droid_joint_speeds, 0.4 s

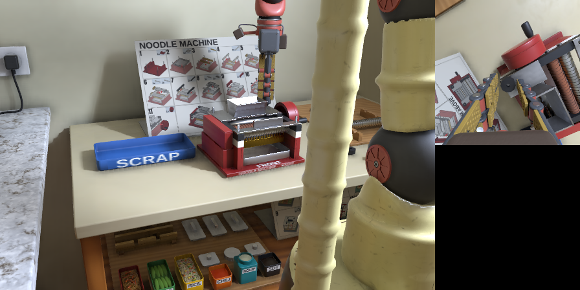R joints 5 11 24 84 0 62 109, 616 -46 138, -1 0 -100, -92 39 1, 34. Torso joints 119. Camera -359 430 432, 87 -30 -38, -32 -95 0

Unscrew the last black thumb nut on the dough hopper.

[0.00, -0.01, 0.01, 0.01, 0.00, -0.01, 1.81, 0.84, 0.000]
